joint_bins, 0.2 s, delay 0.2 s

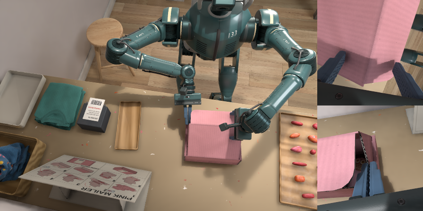R joints 116 39 -114 134 -142 75 103, 483 -106 124, 85 9 -51, 11 -99 0, 2. L joints 117 13 -113 57 -41 98 -47, 509 71 175, -29 -17 -94, -96 -1 29, 85. Torso joints 245. Base. Camera 892 -121 1114, -43 -11 -90, -10 99 -7

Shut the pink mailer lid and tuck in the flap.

121 128 123 129 115 128 134 0 130 130 128 134 125 122 127 190 127 128 128 128
